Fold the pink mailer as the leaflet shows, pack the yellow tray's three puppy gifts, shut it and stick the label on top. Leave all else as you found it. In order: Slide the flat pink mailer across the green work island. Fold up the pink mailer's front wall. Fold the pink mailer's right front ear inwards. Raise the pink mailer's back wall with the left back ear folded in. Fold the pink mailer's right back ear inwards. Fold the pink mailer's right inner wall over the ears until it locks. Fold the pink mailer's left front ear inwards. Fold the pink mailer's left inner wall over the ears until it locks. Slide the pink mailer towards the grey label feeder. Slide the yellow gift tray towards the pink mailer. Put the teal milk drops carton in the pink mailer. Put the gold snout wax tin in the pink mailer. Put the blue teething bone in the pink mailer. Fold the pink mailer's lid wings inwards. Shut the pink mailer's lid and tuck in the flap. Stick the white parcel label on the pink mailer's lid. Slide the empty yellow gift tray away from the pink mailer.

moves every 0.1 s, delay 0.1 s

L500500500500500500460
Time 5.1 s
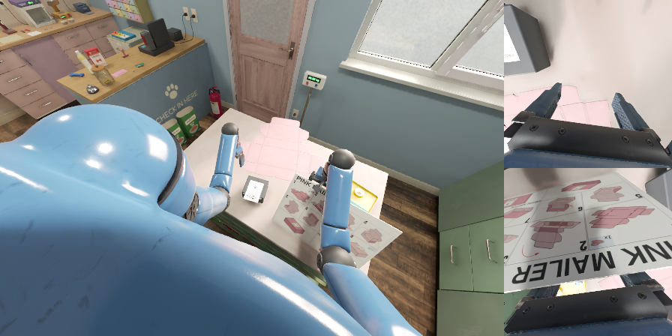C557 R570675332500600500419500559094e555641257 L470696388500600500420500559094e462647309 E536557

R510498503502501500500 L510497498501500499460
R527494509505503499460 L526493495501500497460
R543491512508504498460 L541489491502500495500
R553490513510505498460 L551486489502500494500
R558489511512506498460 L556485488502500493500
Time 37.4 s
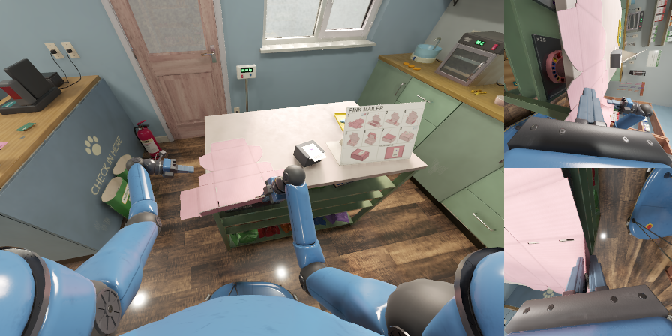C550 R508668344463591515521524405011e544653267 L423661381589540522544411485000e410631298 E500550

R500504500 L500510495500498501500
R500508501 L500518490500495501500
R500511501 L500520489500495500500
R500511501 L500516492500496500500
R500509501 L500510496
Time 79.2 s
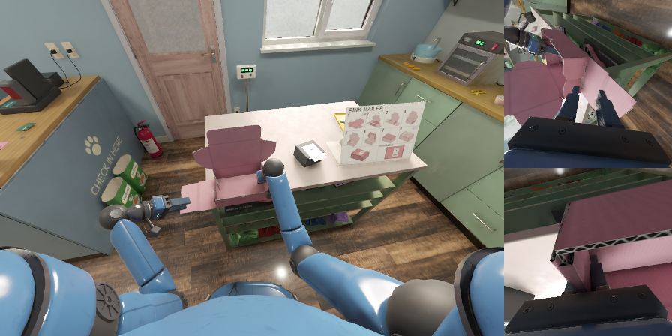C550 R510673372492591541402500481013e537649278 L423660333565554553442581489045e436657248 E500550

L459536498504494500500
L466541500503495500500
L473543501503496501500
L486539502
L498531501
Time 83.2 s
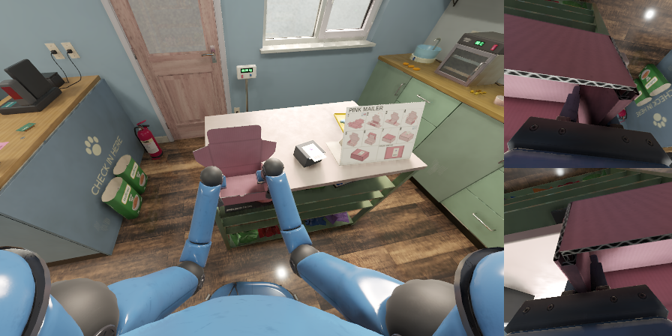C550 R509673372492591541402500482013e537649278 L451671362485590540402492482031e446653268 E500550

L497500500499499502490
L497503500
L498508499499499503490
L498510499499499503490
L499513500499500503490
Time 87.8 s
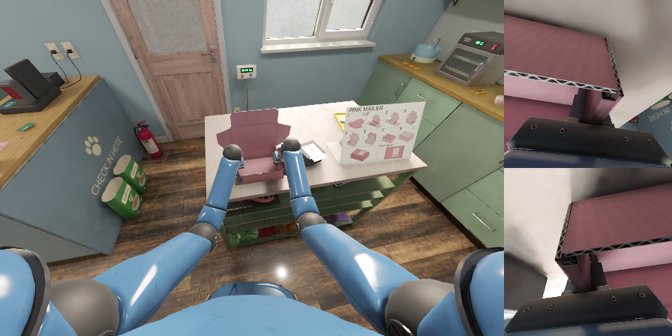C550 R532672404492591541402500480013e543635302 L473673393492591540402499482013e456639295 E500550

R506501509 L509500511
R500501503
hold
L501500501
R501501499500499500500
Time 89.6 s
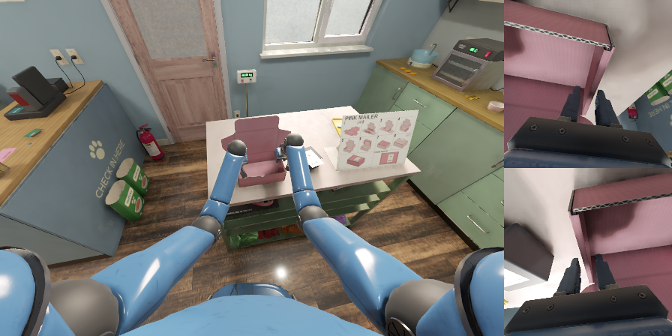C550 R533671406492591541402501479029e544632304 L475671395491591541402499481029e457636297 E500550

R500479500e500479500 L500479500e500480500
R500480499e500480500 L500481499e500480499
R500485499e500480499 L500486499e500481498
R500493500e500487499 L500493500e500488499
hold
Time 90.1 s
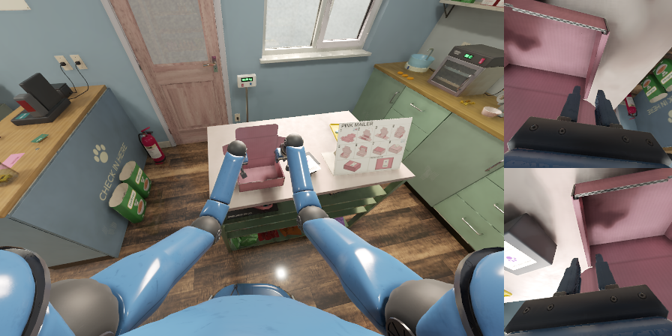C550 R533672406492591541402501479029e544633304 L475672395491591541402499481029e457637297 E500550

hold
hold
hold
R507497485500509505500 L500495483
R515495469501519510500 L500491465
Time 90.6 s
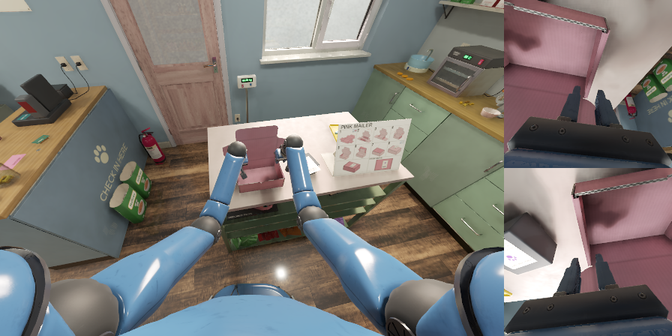C550 R533673406491591541402500480029e545635301 L475672394491591541402499481029e457639295 E500550

R521494457501526513500 L500488451
R523492451501530515500 L500486444
R525493449501532516500 L500486443
R525494450501532517500 L500488446
R525495451501532517500 L499491455500500499500
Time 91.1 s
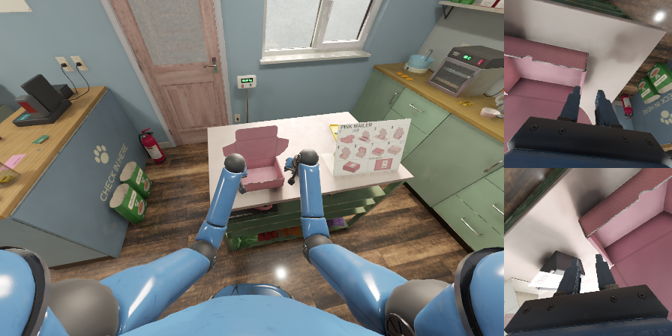C550 R545669382491587548409473532029e550650277 L475666368492591542402499481029e453650275 E500550

R526495450501532516500 L499493467
R526494450501532516500 L500496482
R526494450501532517500
R527495450501532517500 L500500499
R527495449501533517500
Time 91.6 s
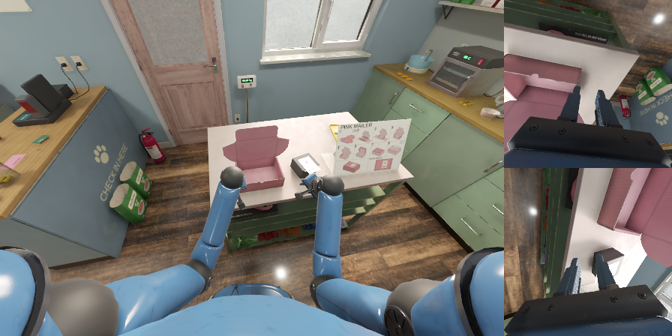C550 R560666354495583555455449573029e550657251 L475664356492591542402500481029e452653269 E500550

R526494450501532516500 L500499500
R525494452501531515500
R521496459500526513500
R516497470500519510500
R509499485500510505500
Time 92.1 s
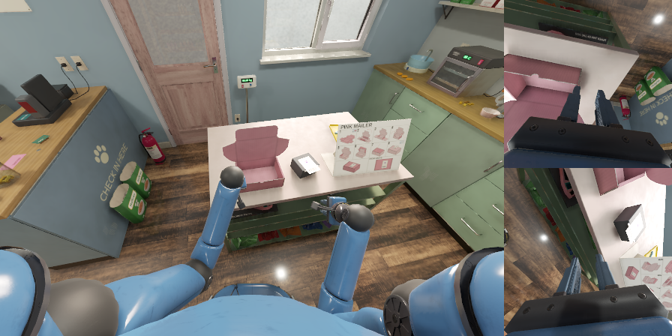C550 R572663329502582557513443581029e544656232 L475663356492591542402500481029e452652269 E500550

R503500496
hold
R500500500
hold
B500499500
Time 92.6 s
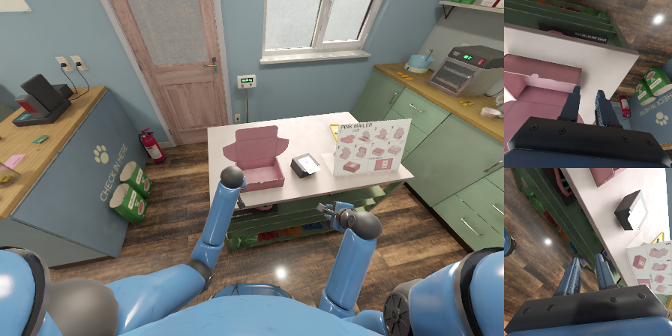C550 R574663327503582557519444580029e543656231 L475663355492591541402500481029e452652269 E500550

B500497501
B500494502
B499492503
B499489503
B499487504
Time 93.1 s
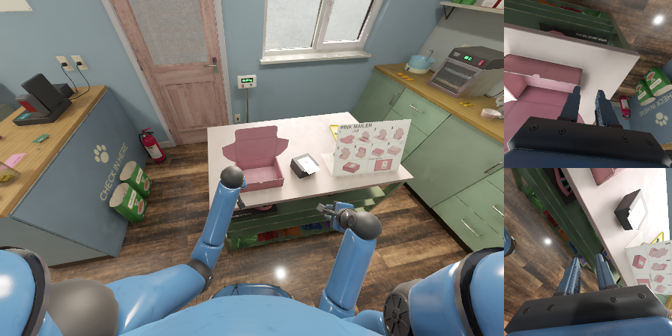C550 R574663327503582557519444580029e544656231 L475663355492591541402500481029e453652269 E500550

B499485505
B499483505
B499481506
B498479507
B498476507
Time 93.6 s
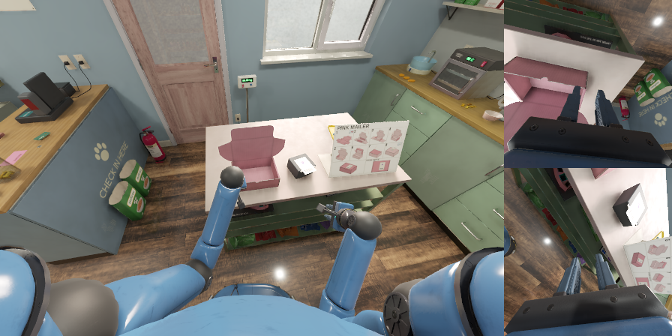C550 R574663327503582557519443580029e545656231 L475663355492591541402500481029e453652269 E500550

B498474507
B499472509
B498470510
B498468510
B498466510
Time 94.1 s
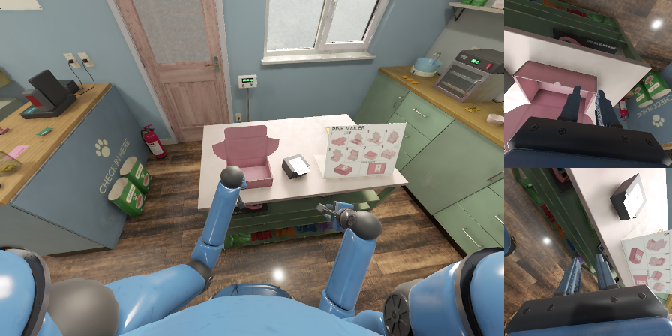C550 R574663327503582557519443580029e545656231 L475663355492591541402500481029e454652269 E500550

B498465511
B497463512
B497460512
B498458512
B498457513
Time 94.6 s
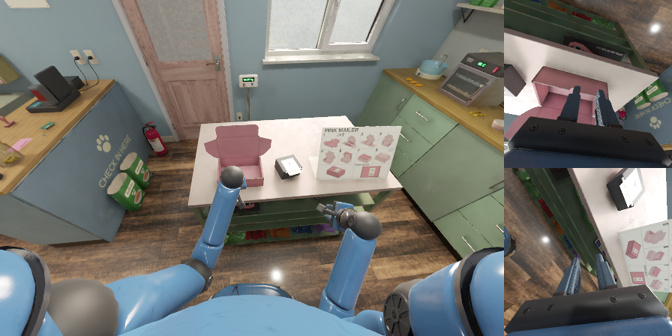C550 R574663327504582557519443580029e546656231 L475663355492591541402500481029e455652269 E500550

B497456514
B497455514
B497453515
B497451515
B497449516
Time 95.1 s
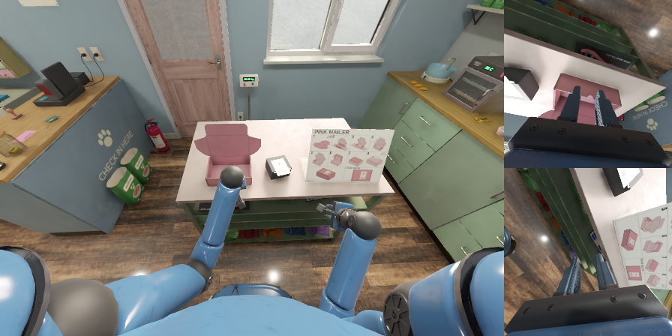C550 R574663327503582557519443580029e546656231 L475663355492591541402500481029e455652268 E500550

B497448516
B497448516
B497447516
B497445517
B497444518
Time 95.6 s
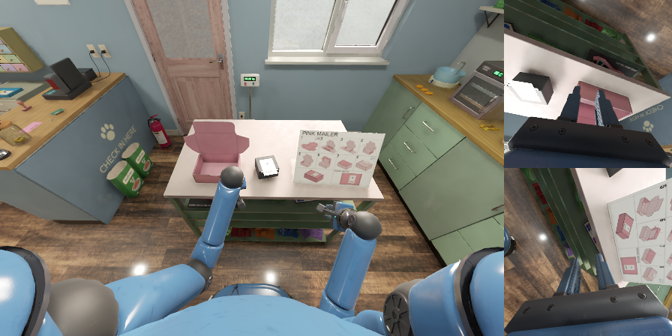C550 R574663327503582557519443580029e546656231 L475663355492591541402500481029e455652268 E500550

B497443518
L501500500 B497443517
B497442517
B497441518
B497441519
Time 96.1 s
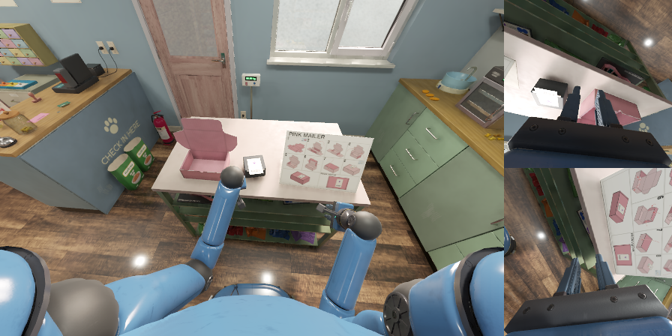C550 R574663327503582557519443580029e546656231 L475663355492591542402500481029e455652268 E500550

B496441519
B496440518
B497439518
B497439519
B497440519
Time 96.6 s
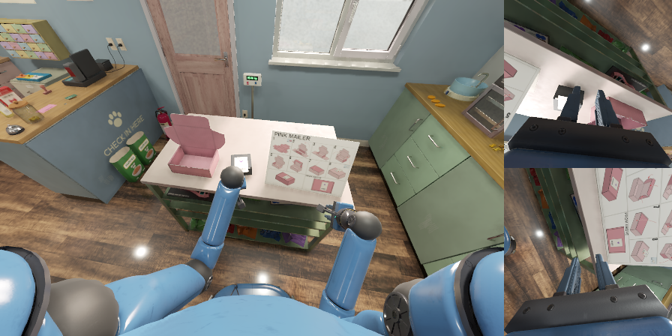C550 R574663327503582557519443580029e547656232 L475663356492591542402500481029e455653269 E500550

B496440519
B497440518
B497440518
B497440518
B496441519
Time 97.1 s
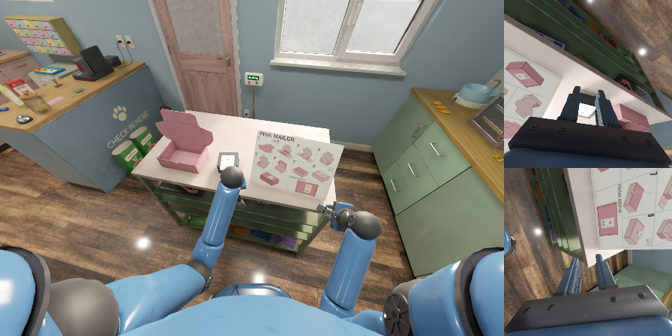C550 R574663327503582557519443580029e547656231 L475663355492591542402500481029e455652269 E500550

B496442518
B497442518
B497442518
B497443518
B497444517
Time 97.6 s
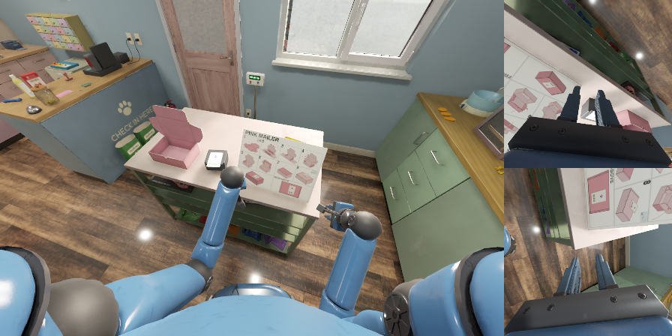C550 R574663327503582557519443580029e546656231 L475663355492591542402500481029e455652268 E500550

B497445517
B497445517
B497447517
B497448516
B497449515
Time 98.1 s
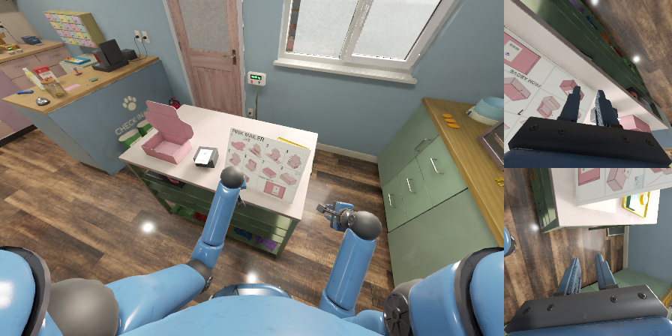C550 R573663327503582557519443580029e546656231 L475663355492591542402500481029e454652269 E500550

B497451515
B497453515
B497454514
B497455514
B497456514
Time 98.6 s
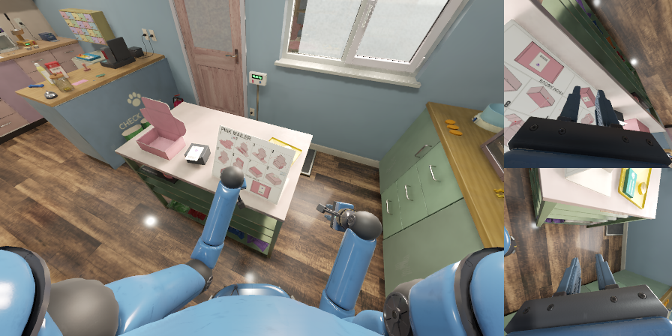C550 R574663327503582557519444580029e543656231 L475663355492591541402500481029e452652269 E500550

B497458513
B498460512
B498462512
B498463511
B498465511
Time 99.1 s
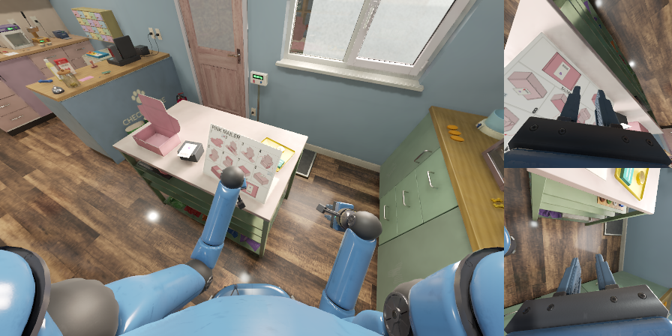C550 R573663327503582557519443580029e543656231 L475663355492591542402500481029e451652269 E500550

B498467510
B498470509
B498472509
B498474508
B498475508
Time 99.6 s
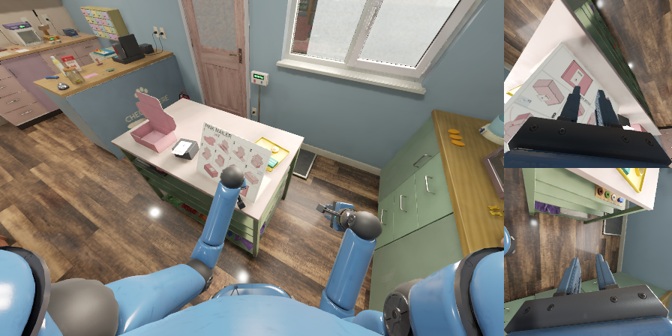C550 R573663327503582557519444580029e544656231 L475663355492591541402500481029e453652269 E500550

B498477507
B499480506
B499482505
B499485505
B499487504
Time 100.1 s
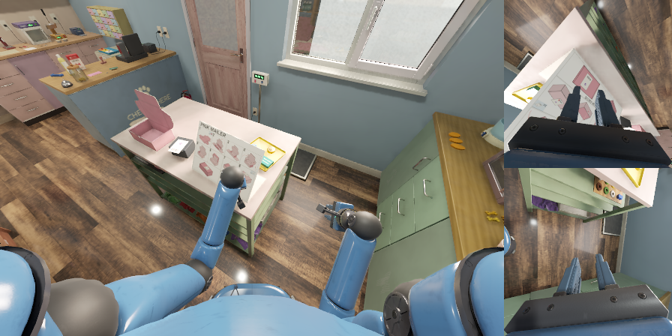C550 R573663327503582557519444580029e544656231 L475663355492591541402500481029e452652269 E500550

B499489503
B499491503
B500493502
B500496501
hold
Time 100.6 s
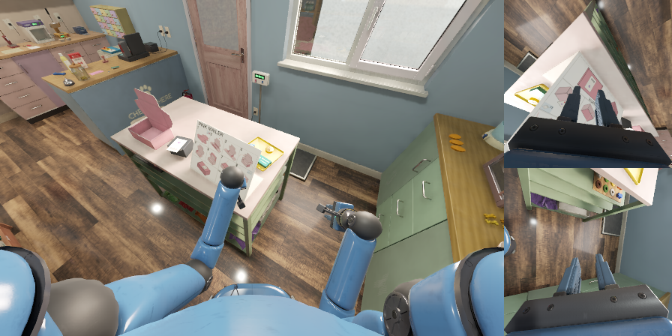C550 R574663327503582557519443580029e543656231 L475663355492591542402500481029e452652269 E500550

B501497504
B503490512
B506482521
B509474530
B511467539
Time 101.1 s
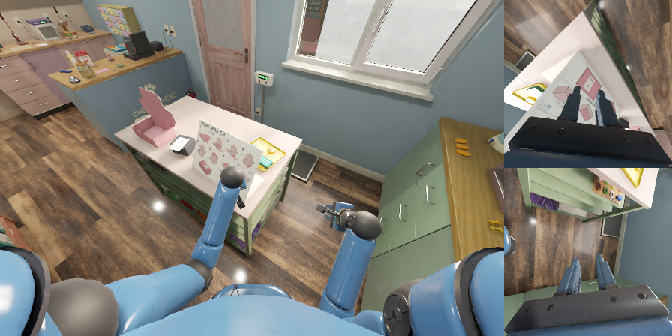C550 R574662327504582557519443580029e546656233 L475663356493591542402501481029e455653269 E500550

B514460547
B517455554
B519450561
B521446567
B522442571
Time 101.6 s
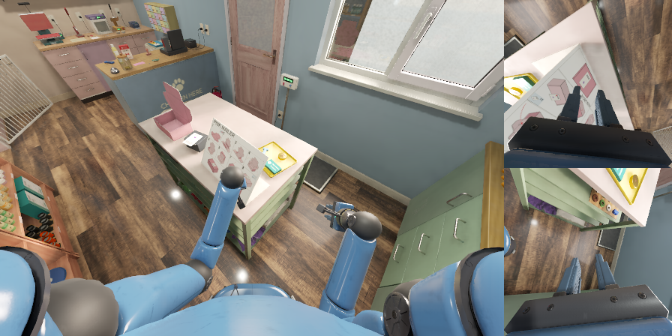C550 R574663327503582557519443580029e543656232 L475663356492591542402500481029e452653269 E500550

B524438575
B525437577
B526436579
B525436579
B525436578
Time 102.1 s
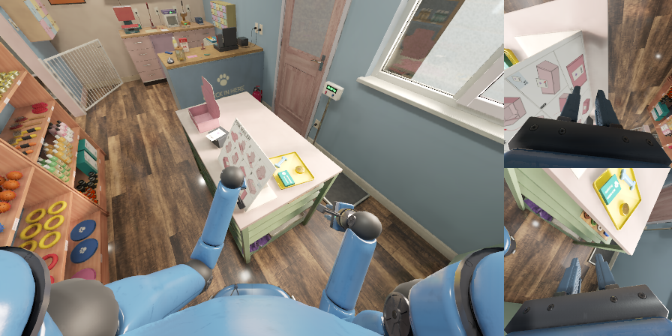C550 R573663327503582557519443580029e546656234 L474663356492591542402500481029e454653269 E500550

B525437576
B524440573
B521444569
B519448564
B517453558
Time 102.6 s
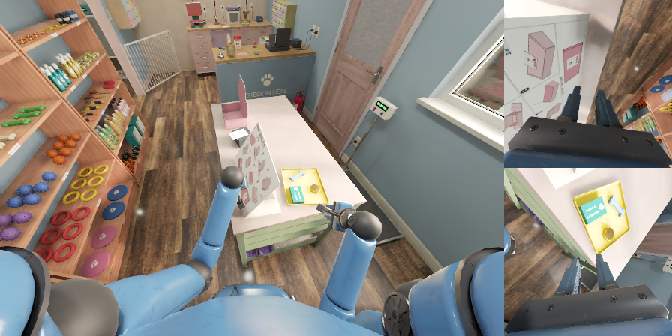C550 R573663327503582557519444580029e545656233 L474663355492591541402500481029e453652269 E500550

B515459550
B513465542
B510471535
B507479526
B504487516
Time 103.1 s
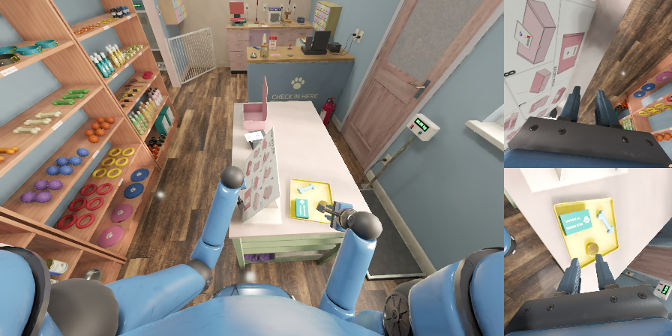C550 R573663327503582557519444580029e543656231 L474663355492591541402500481029e452652268 E500550

hold
hold
hold
hold
hold
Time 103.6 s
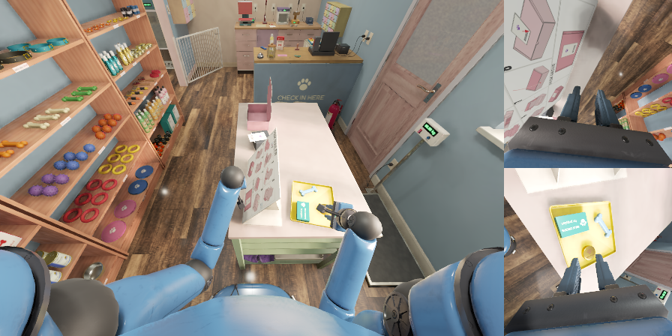C550 R574663327504582557519443580029e544656231 L475663356493591542402500481029e453652269 E500550

hold
hold
hold
hold
R499516499493500500500
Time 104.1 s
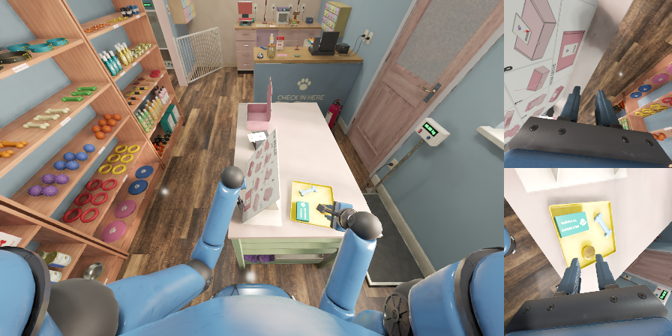C550 R573663327503582557519444580029e543656231 L475663355492591541402500481029e452652269 E500550

R500534499486500499500
R500547499481500499500
R500553498479500499500
R500551498483500499500
R500545498489500500500
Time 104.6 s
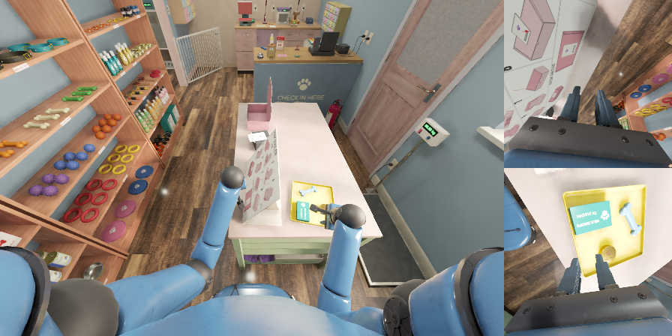C550 R573685326505595531519469593029e547657237 L475663355492591541402500481029e452652269 E500550

R499534498495500500500
R499522499499500500477
R500511499
hold
R500500500
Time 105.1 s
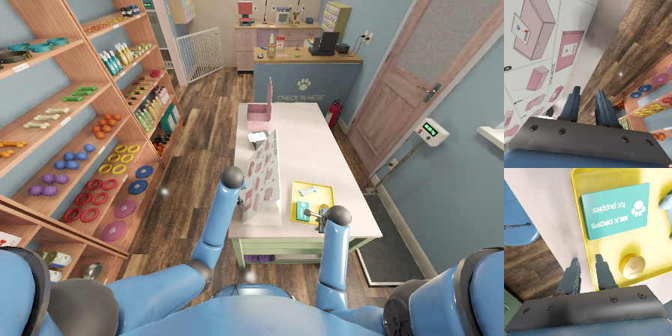C550 R573699326505597524519476595029e547657237 L475663355492591541402500481029e452652269 E500550

hold
hold
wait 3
R500499500500500500496
R499499500500500500497
hold
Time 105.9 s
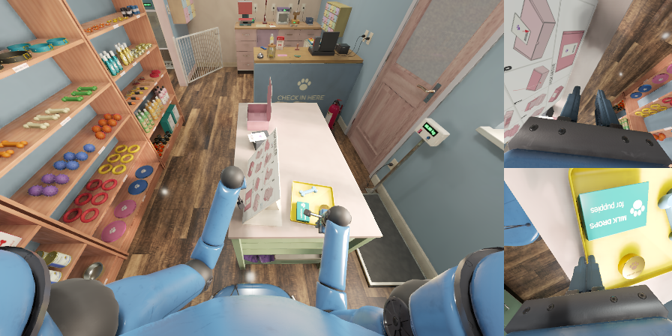C550 R573699326505597524519476595004e547657237 L475663355492591541402500481029e452652269 E500550

hold
hold
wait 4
R500500510
R499500522502500499500
R499500529503500499500
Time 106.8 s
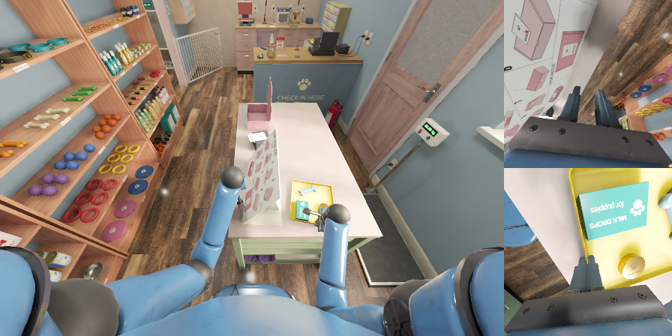C550 R573699329505597523519476595004e547657239 L475663356492591542402500481029e452653269 E500550

R500500531503500499500
R500500533503500499500
R499500536504500499500
R499500538504500499500
R499500539504500499500
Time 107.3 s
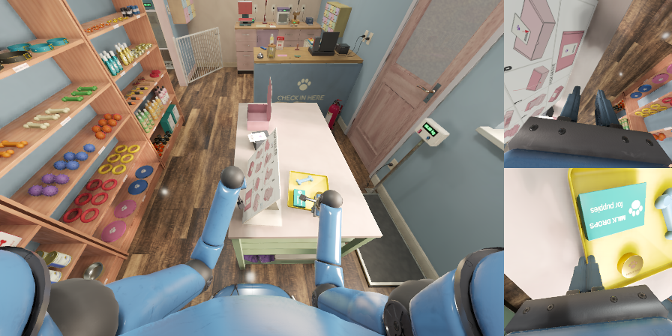C550 R573699349506596528519471594004e552656256 L475663356492591542402500481029e452652269 E500550

R499500541
R499500542504500499500
R499500542504500499500
R499500542504500499500
R499501542504500499509
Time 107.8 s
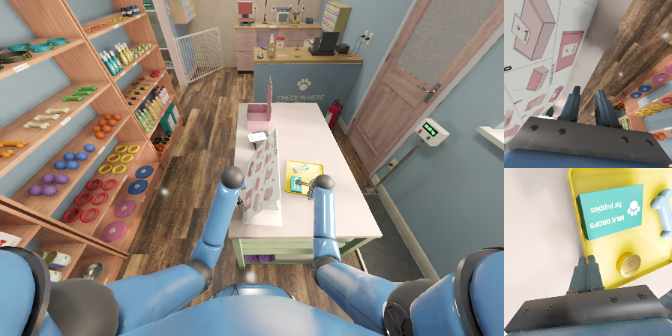C550 R572699372507594533518466592004e554651274 L475663355492591542402500481029e452652269 E500550

R499501542504500499500
R499501541504500499500
R499501540504499500500
R499501538504500500500
R499501536503500499500
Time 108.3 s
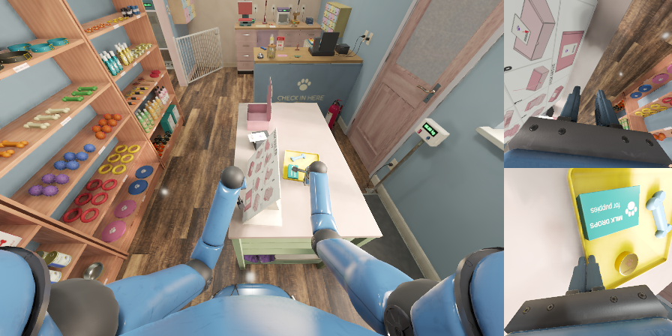C550 R572699394508592539518461590005e556642292 L475663355492591542402500481029e452653269 E500550

R499501534503500499500
R499501532503500500500
R500501529503500500500
R500500524502500500516
R500499514
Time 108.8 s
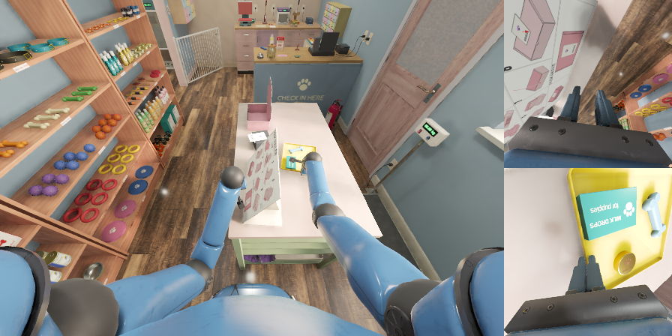C550 R571699410509590542518457588006e557629308 L475663355492591542402500481029e452653269 E500550

R500498505
R500497501
hold
hold
hold
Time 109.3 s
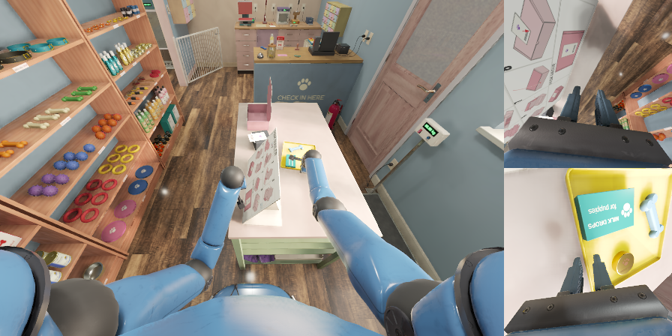C550 R571698412509590543518456588022e557627309 L475663355492591542402500481029e452652269 E500550

hold
hold
R500482499 L487500500
R501463499501500500540 L472500499
R507451497504500500540 L461499499
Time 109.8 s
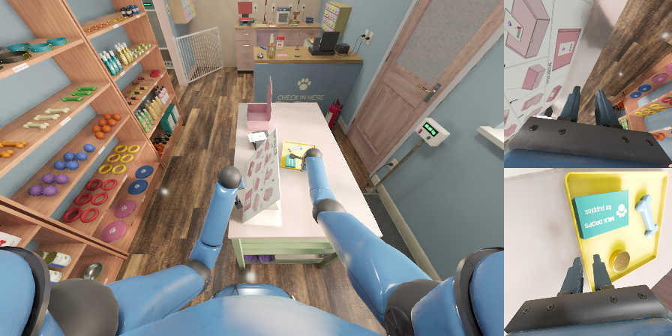C550 R571693411508590543518456588022e556628308 L471664355492591541402500481029e451653268 E500550

R513446494507500500540 L456499499
R516444491509499500540 L463499499
R517444490510500500540 L474499500
R511445489510500500540 L487500500
R504445487510500500540 L496500500
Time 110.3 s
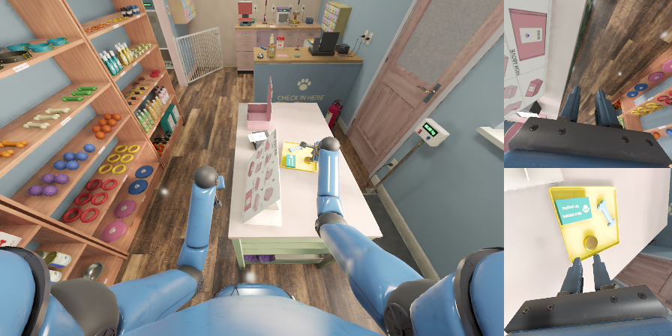C550 R578663407508582556518443580024e559636300 L453663355493591541402501481029e445654266 E500550

R496445484511500500540
R489445482511500500532
R485444481511500500500
R485445482510500500500
R489455485508500500500
